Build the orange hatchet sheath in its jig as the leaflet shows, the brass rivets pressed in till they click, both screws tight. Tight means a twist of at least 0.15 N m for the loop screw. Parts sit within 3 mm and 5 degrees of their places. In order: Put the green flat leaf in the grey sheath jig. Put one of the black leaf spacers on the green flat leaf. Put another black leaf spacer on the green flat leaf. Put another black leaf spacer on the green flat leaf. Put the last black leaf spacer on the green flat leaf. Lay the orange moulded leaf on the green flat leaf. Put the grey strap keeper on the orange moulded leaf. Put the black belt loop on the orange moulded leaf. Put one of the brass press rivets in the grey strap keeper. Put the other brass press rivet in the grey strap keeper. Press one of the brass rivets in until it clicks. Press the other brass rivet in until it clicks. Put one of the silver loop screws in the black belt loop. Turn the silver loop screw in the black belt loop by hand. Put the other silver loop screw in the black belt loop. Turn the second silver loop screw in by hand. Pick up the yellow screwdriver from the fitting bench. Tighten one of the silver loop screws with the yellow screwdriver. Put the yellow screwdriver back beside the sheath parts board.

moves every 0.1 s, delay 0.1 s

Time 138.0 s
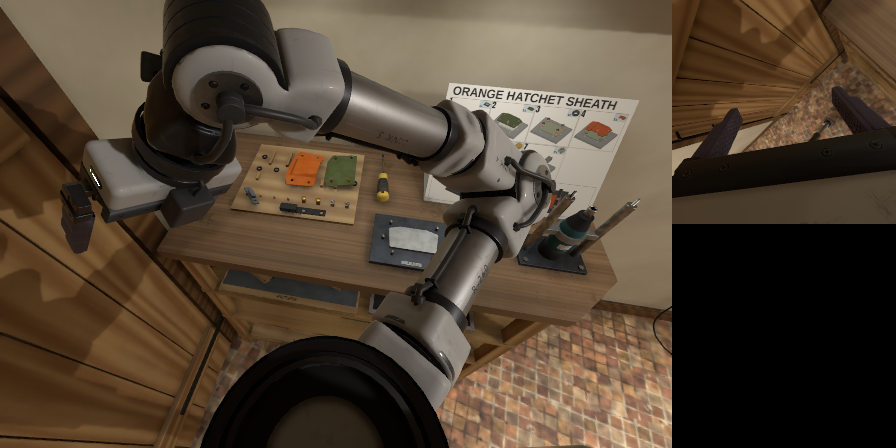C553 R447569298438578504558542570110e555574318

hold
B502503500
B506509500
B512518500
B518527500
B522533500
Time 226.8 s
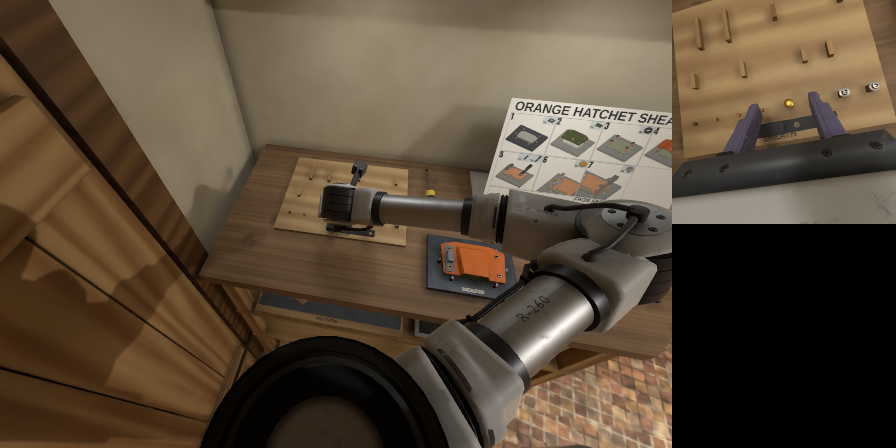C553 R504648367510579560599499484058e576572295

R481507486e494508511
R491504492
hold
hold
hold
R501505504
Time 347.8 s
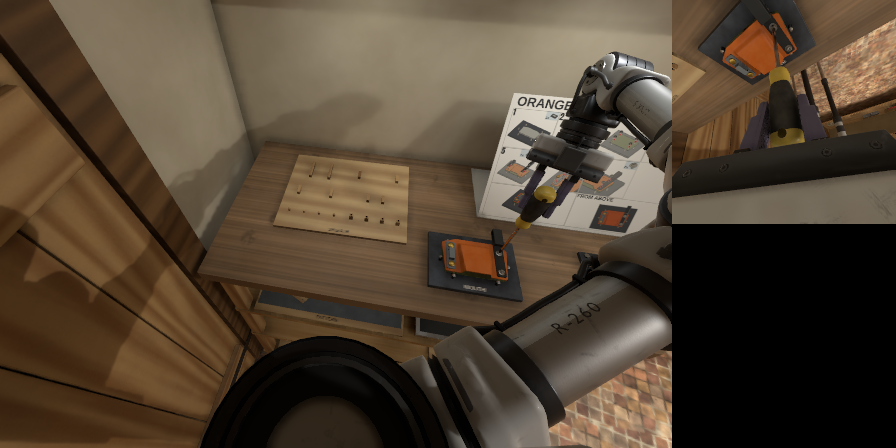C553 R591612340468585458580500440033e579550280

R499505500500521500500
R499505500500521500500
R499505501500521500500e507505485
R499505501500521500500e507504484
R500505501500521501500e505501483
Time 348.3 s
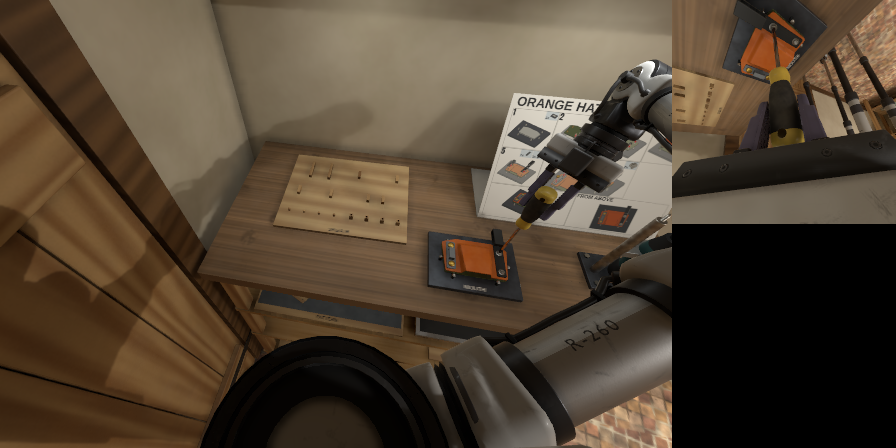C553 R591612341455585472553500415033e581550274

R500505501500521501500
R499505501500521500500
R499505501500521500500
R500504501500521500500
R500504501500521500500
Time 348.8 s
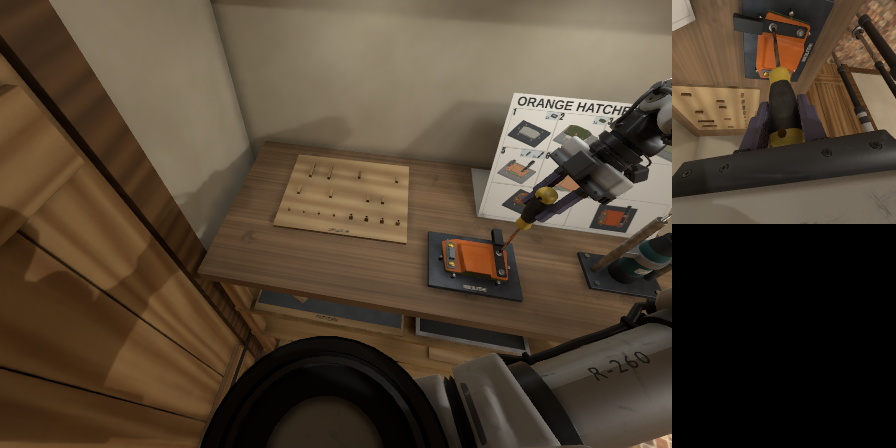C553 R591612341448585490519500402033e583548265

R500504501500520500500e504501478
R500504501500521500500e505505474
R500504501500522500500e503501474
R500504501501522500500e502498475
R500500500500498500500e500500502
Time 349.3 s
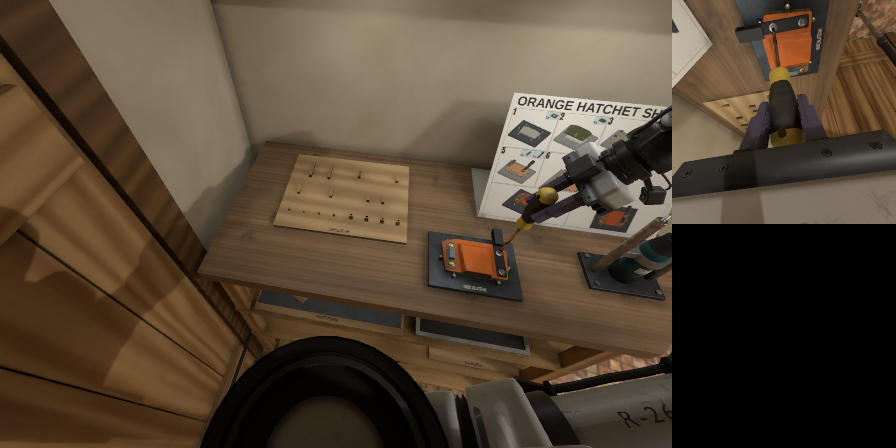C553 R590612341448585509484500401033e585548253

hold
hold
R500500500
hold
R500501501500501500500
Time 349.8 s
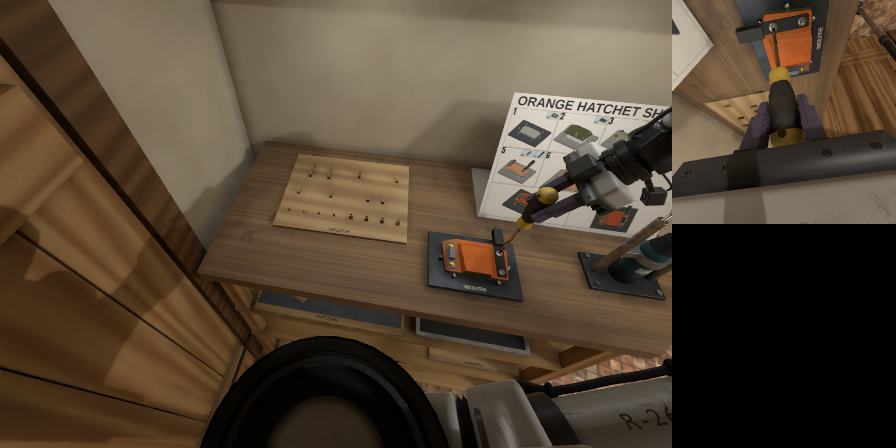C553 R590612341447585506489500401033e584548256

R501502500500507500500
R501503500500514500500e501500484
R501504500501518500500e503505478
R501504500500517500500e502504479
R501504501500513500500
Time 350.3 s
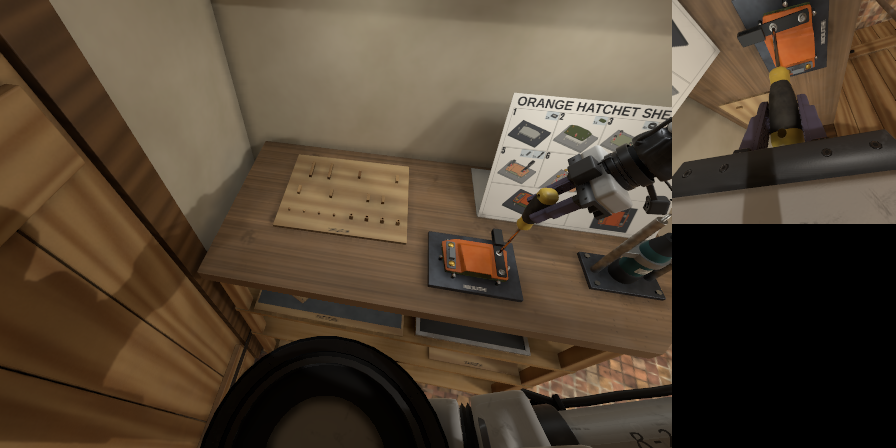C553 R591611341449585515471500404033e585548249

hold
hold
R500502500500497500500
R500500500500494500500
R500493500
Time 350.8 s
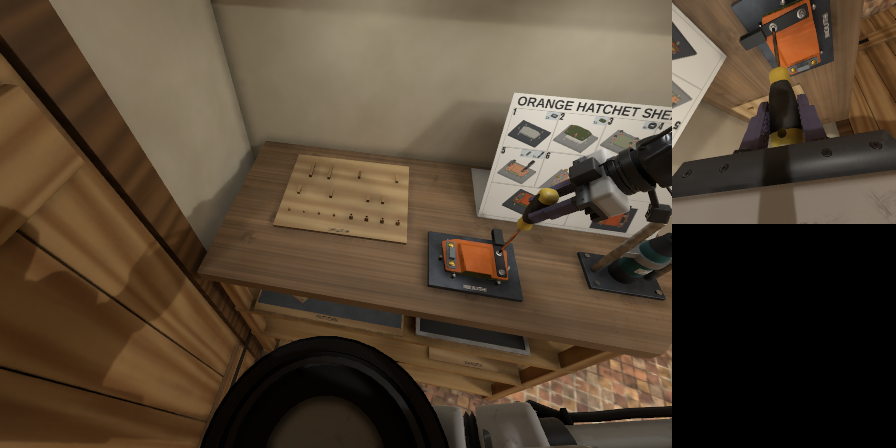C553 R591612341449584518467500406033e585549248

R499486502500497499500
R493484511499495496500e499498511
R485488522498490492500e499500523
R475495531497483486500e496497534
R469500534497477480500e494497540
